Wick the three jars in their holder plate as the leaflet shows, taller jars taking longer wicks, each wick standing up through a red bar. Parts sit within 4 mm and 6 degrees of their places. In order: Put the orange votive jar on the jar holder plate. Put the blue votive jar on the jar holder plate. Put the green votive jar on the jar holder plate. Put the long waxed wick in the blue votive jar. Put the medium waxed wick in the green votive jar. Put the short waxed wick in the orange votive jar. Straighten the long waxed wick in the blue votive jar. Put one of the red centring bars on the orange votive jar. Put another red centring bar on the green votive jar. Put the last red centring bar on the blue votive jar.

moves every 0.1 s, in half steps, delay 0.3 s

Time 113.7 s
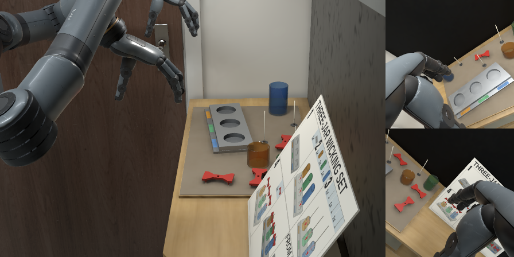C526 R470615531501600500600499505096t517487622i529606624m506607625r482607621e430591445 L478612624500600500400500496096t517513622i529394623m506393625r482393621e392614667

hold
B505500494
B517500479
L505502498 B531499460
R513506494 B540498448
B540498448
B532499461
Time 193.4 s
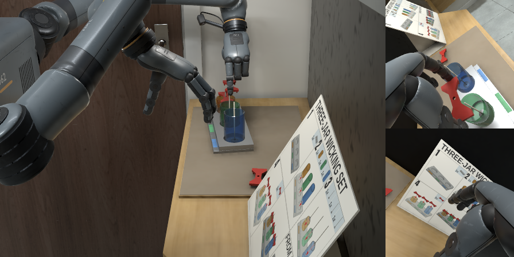C526 R486615510501600500599499488096t517487622i529606623m506607625r482607621e431591431 L516650625500600500493500600045t517495624i527411625m506455565r487458558e432593659

L498522499
L500520500
L500526500
L500530500
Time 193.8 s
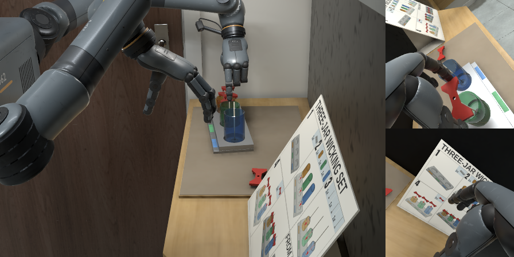C526 R486615510501600500599499488096t517487622i529606623m506607625r482607621e431591431 L515655625500600500491500600045t517495624i527411625m506455565r487458558e431594659

L500528500
L500522500
L500514500
L500508500
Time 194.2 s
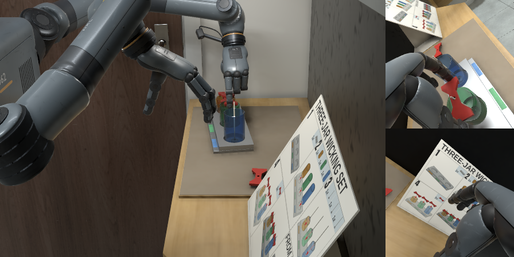C526 R486615510501600500599499488096t517487622i529606623m506607625r482607621e431591431 L516661625500600500491500600045t517495624i527411625m506455565r487458558e431596659

hold
hold
hold
Lt501497500i500503500
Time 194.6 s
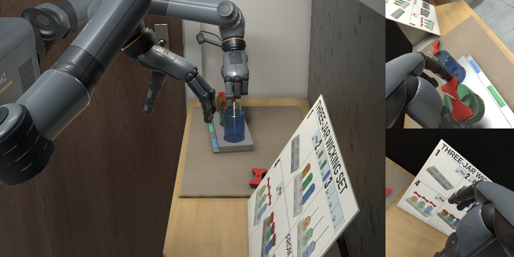C526 R486615510501600500599499488096t517487622i529606623m506607625r482607621e431591431 L516664625500600500491500600045t517495624i527411625m506455565r487458558e432597659

L498502499t501500500i500501500
Lt500501500i500499500
Lt500501500i500498500
Lt500502500i500498500
L500498500t500503500i500497500
L500482500t500507500i501495500m500501504r500501503
L501462498m500501507r500501505
L502440490t500504500m500501507r500502506
L504428478500502500500m500500505r500501505
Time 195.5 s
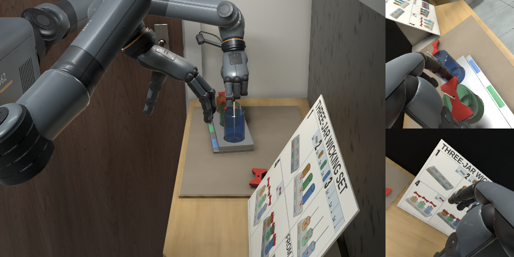C526 R486615510501600500599499488096t517487622i529606623m506607625r482607621e431591431 L515663625500600500491500600051t517499624i528407625m506455565r487458558e432597659

L508430452500506500500m500500503r500500504e514480490
L513446426500510500500m500500502
L518476408500510500500
L518506402500510500500
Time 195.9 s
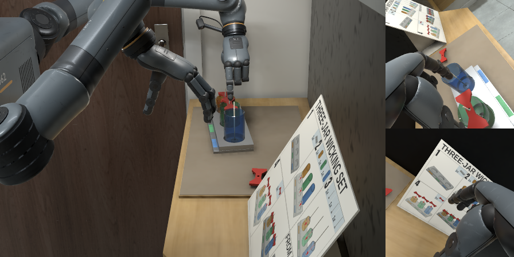C526 R485615510501600500599499488096t517487622i529606623m506607625r482607621e431591431 L516650622500600500492500600058t517504624i528404625m506456573r487460565e431594659

L520528403500512500500
L519540405498512499500
L518546406498510499500e548528458
L515550409500510500500e544526459
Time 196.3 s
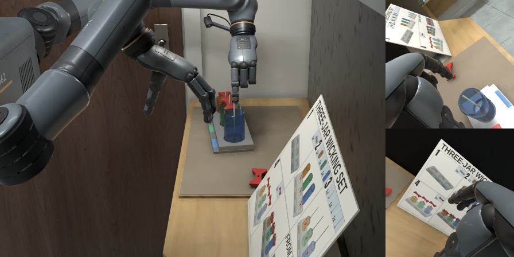C526 R486615510501600500599499488096t517487622i529606623m506607625r482607621e431591431 L520647602500600500500500600058t517504624i528404625m506457574r487459566e439595655

L515552409501510498500e543530454
L515552409501510498500e543534448
L517550410500510500500e544532440
L517548415498510499500e538528440
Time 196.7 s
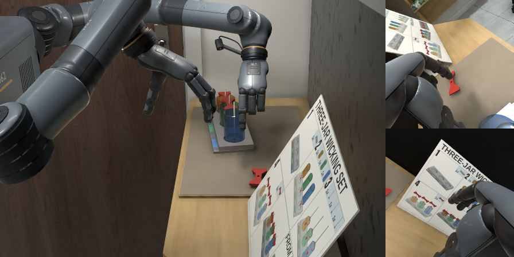C526 R486615510501600500599499488096t517487622i529606623m506607625r482607621e431591431 L524657582499600500508500600058t517504624i528404625m506457574r487459566e449601646

L513544426499508497500
L510536440501506498500
L507522458501506498500
L504514474
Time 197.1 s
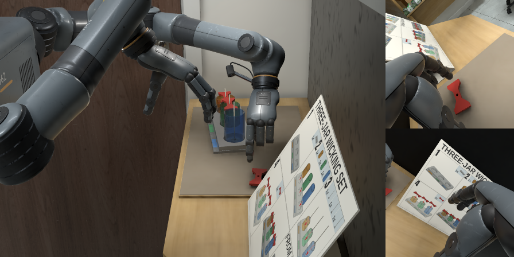C526 R486615510501600500599499488096t517487622i529606623m506607625r482607621e431591431 L527668563499600500515501599058t517504624i528404625m506457574r487459566e459608633

L502506488
L501502498
hold
hold
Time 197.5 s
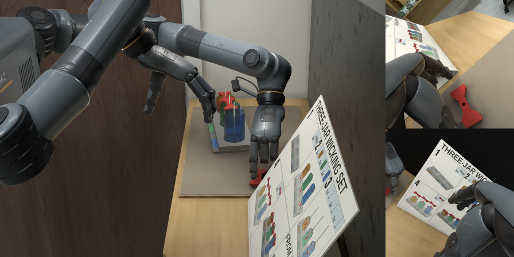C526 R486615510501600500599499488096t517487622i529606623m506607625r482607621e431591431 L529673555500600500519500598058t517504624i528404625m506456574r487459566e463612625

L500510500t500495500i500504500
L499520502
L499528502t500495500
L500530500t500495500i500503500
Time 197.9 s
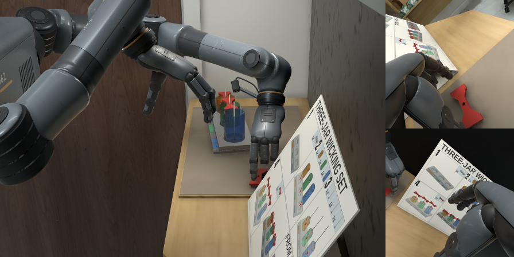C526 R486615510501600500599499488096t517487622i529606623m506607625r482607621e431591431 L529673555500600500519500598057t517504624i528404625m506456574r487459566e463612624

L500526500t500495500i500503500
L500516500t500495500i500503500
L500506500t500501500i500499500
Lt500497500i500502500
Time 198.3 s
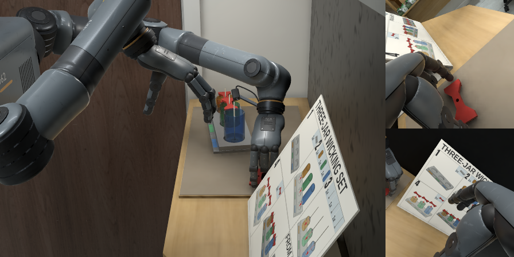C526 R486615510501600500599499488096t517487622i529606623m506607625r482607621e431591431 L529679555500600500519500598048t517497624i528409625m506456574r487459566e463615623

Lt500493500i499506500m500500497r500500497
hold
L498500499t501493500i500506500m500500497r500500497
Lm500500497r500500497
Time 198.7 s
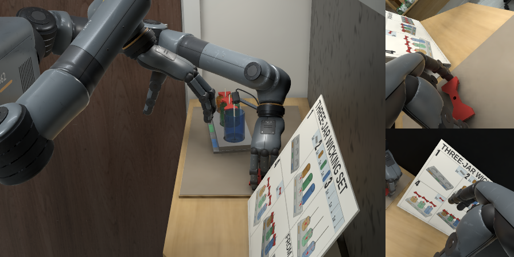C526 R486615510501600500599499488096t517487622i529606623m506607625r482607621e431591431 L529681555500600500519500598046t517496623i528410625m506456574r487459566e463616623

L500498500m500500497
L499488504m500500497r500500497
L497474507500498500500
L495454524500496500500m500500497r500499498e490472531
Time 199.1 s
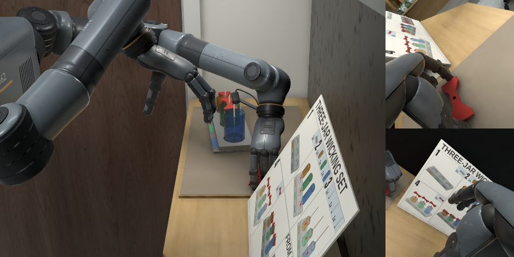C526 R486615510501600500599499488096t517487622i529606623m506607625r482607621e431591431 L529681555500600500519500598045t516495623i527410625m506456570r487459562e463616623

L490440543500494500500e482466547
L485434561500490500500e476462557
L484434571499488502500
L484434575499488502500
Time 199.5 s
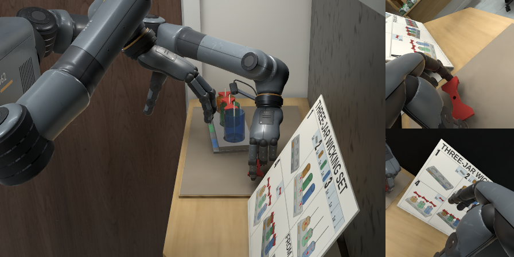C526 R486615510501600500599499488096t517487622i529606623m506607625r482607621e431591431 L528674559500600500517500599045t517494623i527410625m506456566r487459559e462613626

L482438576499488502500
L481442578500488500500
L483442579500488500500
L482446581499488502500
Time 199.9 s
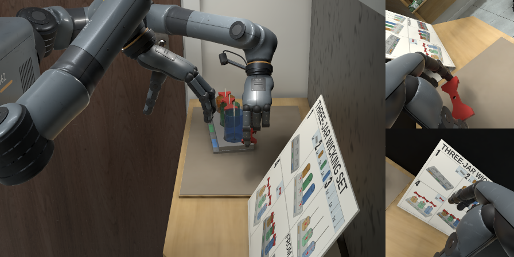C526 R486615510501600500599499488096t517487622i529606623m506607625r482607621e431591431 L525659574500600500508500600045t517494623i527410625m506456566r487458559e455605639

L483452579499488502500e454462536
L484466571502490501500
L486482559502492501500
L490502537499494502500
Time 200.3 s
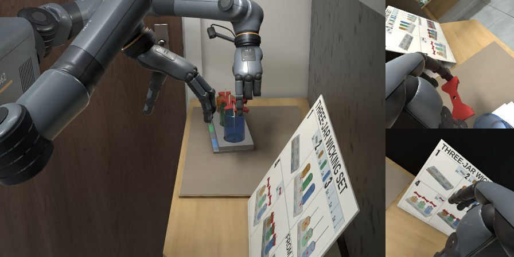C526 R486615510501600500599499488096t517487622i529606623m506607625r482607621e431591431 L521648591500600499499501600045t517494623i527410625m506456566r487458559e445598650

L496512516
L500510504
L502504501502500501500
hold
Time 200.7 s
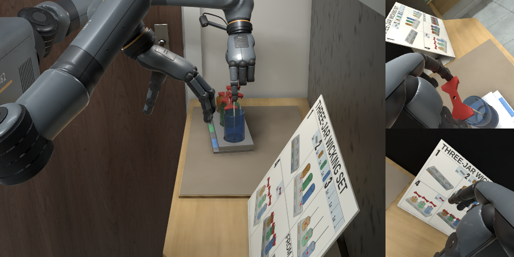C526 R485615510501600500599499488096t517487622i529606623m506607625r482607621e431591431 L518645602500600499493501600045t517494623i527410625m506456566r487458559e437593655

hold
L497508501
L497516503500498500500
L497522503
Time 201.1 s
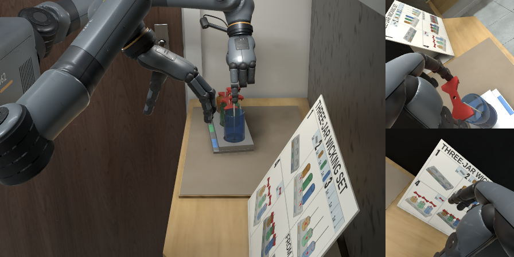C526 R486615510501600500599499488096t517487622i529606623m506607625r482607621e431591431 L518646602500600500493500600045t517494623i527410625m506456566r487458559e437594655

L497522501
L498522499
L500522500
L500526500
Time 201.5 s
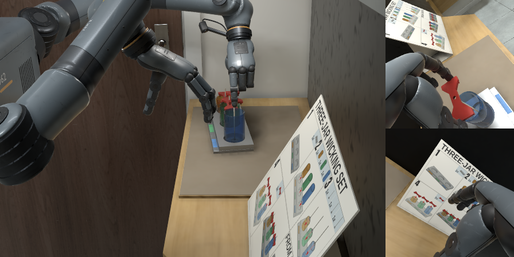C526 R486615510501600500599499488096t517487622i529606623m506607625r482607621e431591431 L518649602500600500492500600045t517494623i527410625m506456566r487458559e437594656

L500528500
L500526500501498498500
L500522500
L500514500500500500500
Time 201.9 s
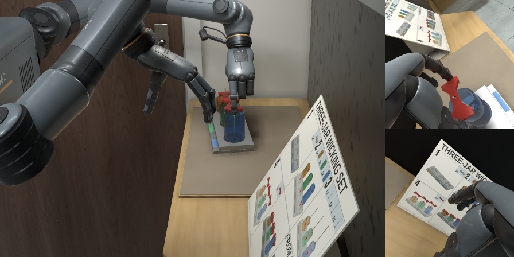C526 R486615510501600500599499488096t517487622i529606623m506607625r482607621e431591431 L518655602500600500492500600045t517494623i527410625m506456566r487458559e437596656

L500508500
hold
hold
hold
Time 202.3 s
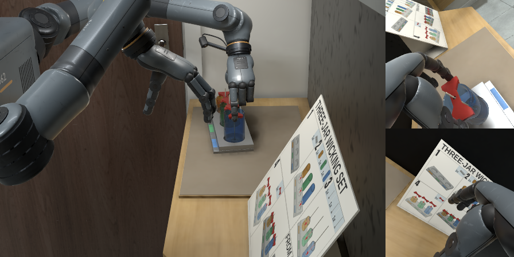C526 R486615510501600500599499488096t517487622i529606623m506607625r482607621e431591431 L518659602500600500491500600045t517494623i527410625m506456566r487458559e437598656

Lt500497500i500503500
L500502500t500501500i500501500
Li500499500
Lt500502500i500498500
Lt500502500i500498500
L500498500t500503500i500497500
L498488499t500505500m500500503r500501502
L498472499m500500506r500501505
L492452503m500500506r500501505
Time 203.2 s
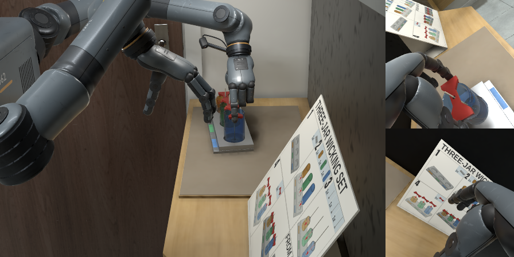C526 R486615510501600500599499488096t517487622i529606623m506607625r482607621e431591431 L518659602500600500491500600048t516497623i528408625m506456566r487458559e437598656

L484438509m500500505r500500505
L468432516m500500503r500500503
L457434522m500500502r500500502
L455446523
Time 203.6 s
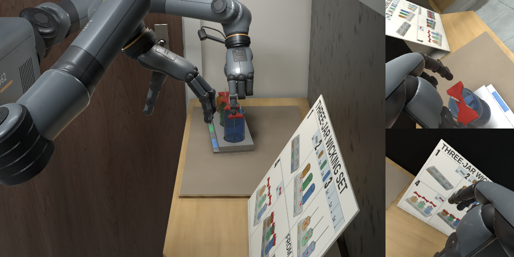C526 R486615510501600500599499488096t517487622i529606623m506607625r482607621e431591431 L517652603500600500491500600054t516501623i528406625m506457572r487460564e436596656

L460462521m500500501
L473476515
L484486509
L494494504
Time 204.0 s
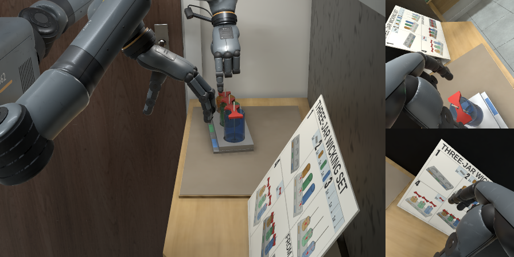C526 R485615510501600500599499488096t517487622i529606623m506607625r482607621e431591431 L508639607501600500491500600054t516502623i528406625m506457574r487460566e427589660

hold
L500500500
hold
hold
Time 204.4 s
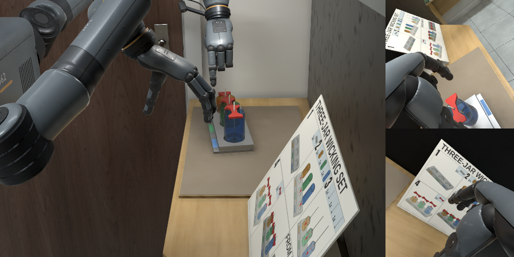C526 R486615510501600500599499488096t517487622i529606623m506607625r482607621e431591431 L505637609500600500491500600054t516502623i528406625m506457575r487460566e423585661

hold
hold
hold
hold
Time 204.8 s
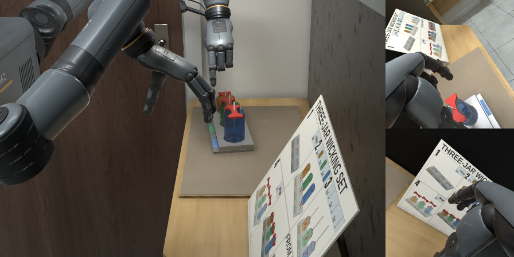C526 R486615510501600500599499488096t517487622i529606623m506607625r482607621e431591431 L505637609500600500491500600054t516502623i528406625m506457575r487460566e423586661

hold
hold
hold
hold
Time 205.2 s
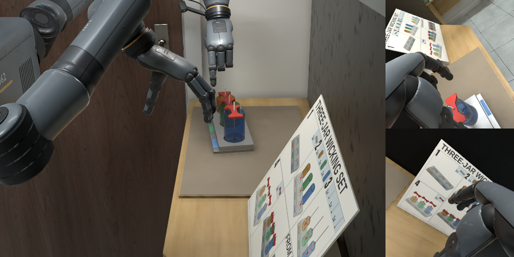C526 R486615510501600500599499488096t517487622i529606623m506607625r482607621e431591431 L505637609500600500491500600054t516502623i528406625m506457575r487460566e423586661

done
